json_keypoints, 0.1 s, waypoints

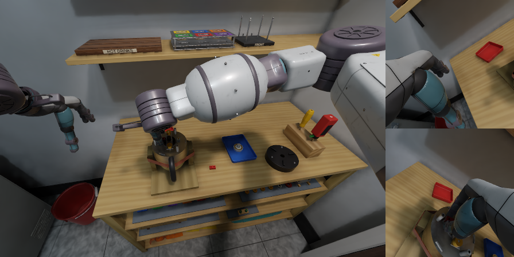R 626 41 199, 5 0 -100, 100 0 5, 0, tips 22 43 153, 24 71 155, 9 54 80. L 632 292 275, 0 0 -100, -100 0 0, 119, tips 22 14 152, 30 -130 154, 6 -130 154. Base. Head -10 42. Camera 204 -14 621, 73 -13 -67, -17 -99 0
{"right": {"points": [620.1, 41.2, 319.2, 616.1, 41.0, 198.9, 636.0, 41.0, 199.9], "thumb": [21.8, 43.4, 152.5], "index": [24.4, 71.3, 154.8], "middle": [8.9, 54.3, 80.3]}, "left": {"points": [631.5, 292.6, 394.9, 562.2, 292.1, 274.7, 701.2, 292.7, 275.0], "thumb": [21.5, 13.6, 151.9], "index": [29.9, -129.6, 153.6], "middle": [5.8, -130.1, 154.5]}, "base": [0.0, 0.0, 0.000], "head": [-0.173, 0.734]}

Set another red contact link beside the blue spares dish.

{"right": {"points": [620.0, 40.4, 329.2, 615.9, 41.1, 208.9, 636.2, 40.9, 209.9], "thumb": [24.5, 66.0, 143.9], "index": [28.6, 46.4, 144.6], "middle": [8.8, 54.4, 79.6]}, "left": {"points": [629.9, 292.5, 395.4, 560.7, 292.0, 275.2, 699.7, 292.7, 275.6]}, "base": [-0.1, -0.1, 0.000], "head": [-0.176, 0.734]}
